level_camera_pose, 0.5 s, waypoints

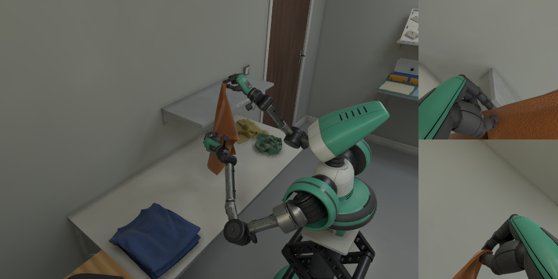R 69 532 1373, -78 22 58, -17 -98 13, 0, tips 15 38 125, 17 51 125, 7 45 63, -10 43 56, -22 42 51. L 10 784 1316, 21 0 98, 98 -1 -21, 3, tips 15 -35 125, 16 -61 126, 6 -43 75, -10 -40 66, -22 -39 60. Base. Camera 1170, -1 53 85, 100 2 0
R517633593422522558483402513000t500500500i500500500m500500500r500500500l500500500 L503696579521500598598499479003t500500500i500500500m500500500r500500500l500500500 B500500500

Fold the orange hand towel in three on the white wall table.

Rt503524490i505476489m500500501l501500500 L504696579521500598598499479000t500489500i502513499m500501499r500499499
